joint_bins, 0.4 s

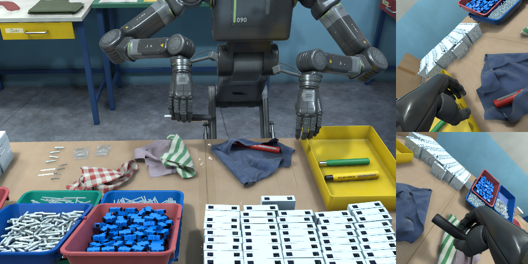R joints 28 58 -38 133 29 -80 57, 412 -241 141, 8 1 -100, 100 -1 8, 18, tips 15 27 125, 21 60 125, 4 60 126, -13 59 122, -28 57 109. L joints 41 35 -53 117 25 -83 49, 455 110 103, 0 -1 -100, -98 19 -1, 29, tips 15 -25 125, 21 -69 126, 4 -69 126, -13 -70 121, -28 -71 109. Torso joints 297. Base. Camera 1562 -225 808, -85 1 -53, 2 100 -1

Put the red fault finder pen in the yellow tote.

128 128 128 128 128 128 128 10 128 128 128 128 128 128 128 128 128 128 128 128 128 128 128 122 101 108 122 105 127 131 77 128 128 128 128 128 128 128 128 128 128 128 128 128 128 128 128 128 128 128
